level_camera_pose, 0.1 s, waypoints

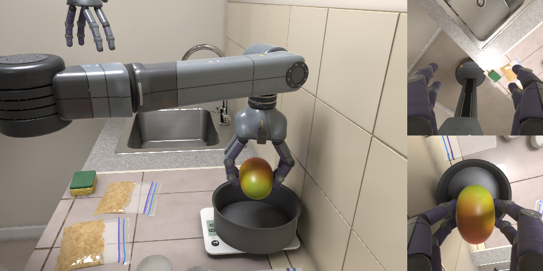R 123 388 656, 0 100 1, -99 0 11, 67, tips 22 -43 176, 22 43 176, -22 44 176, -22 -44 176. L -376 138 1098, 0 100 0, 77 0 -63, 151, tips 22 88 176, 22 -88 176, -22 -88 176, -22 88 176. Camera 536, 0 39 92, 100 0 0
R531597414500600501401500511067t500500500i500500500m500500500r500500500 L406535525500600500577500437151t500500500i500500500m500500500r500500500

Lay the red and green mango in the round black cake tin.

R531597412500600501401500511052t500508499i500487498m500487498r500513498
